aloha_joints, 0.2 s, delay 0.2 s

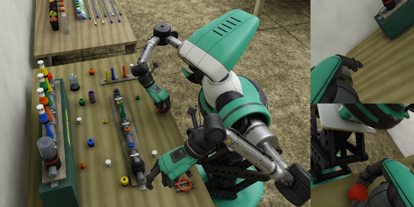R joints 116 74 -97 135 129 -76 -74, 307 -146 31, -2 2 -100, -64 77 3, 26, tips 15 25 124, 24 66 126, 6 66 125, -10 40 60, -21 39 54. L joints 52 97 8 111 99 -92 22, 444 399 273, 0 0 -100, -100 0 0, 96, tips 15 12 123, 24 -105 124, 6 -106 125, -10 -40 66, -21 -39 59. Torso joints 115. Base. Camera 612 865 1001, -19 -72 -67, -96 27 -1
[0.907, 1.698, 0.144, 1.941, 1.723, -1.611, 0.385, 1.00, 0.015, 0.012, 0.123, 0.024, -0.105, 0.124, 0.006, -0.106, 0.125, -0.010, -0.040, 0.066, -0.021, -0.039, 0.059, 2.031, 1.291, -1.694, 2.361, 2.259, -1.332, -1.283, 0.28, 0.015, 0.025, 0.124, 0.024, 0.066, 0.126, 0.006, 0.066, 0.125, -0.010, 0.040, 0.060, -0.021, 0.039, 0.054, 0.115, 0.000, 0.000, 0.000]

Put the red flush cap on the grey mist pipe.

[0.905, 1.700, 0.144, 1.941, 1.724, -1.609, 0.385, 1.00, 0.015, 0.012, 0.123, 0.023, -0.106, 0.124, 0.006, -0.106, 0.125, -0.010, -0.040, 0.066, -0.021, -0.039, 0.059, 2.082, 1.351, -1.611, 2.205, 2.344, -1.445, -1.243, 0.12, 0.017, 0.045, 0.119, 0.022, 0.055, 0.122, 0.006, 0.056, 0.122, -0.010, 0.041, 0.057, -0.021, 0.040, 0.053, 0.115, 0.000, 0.000, 0.000]
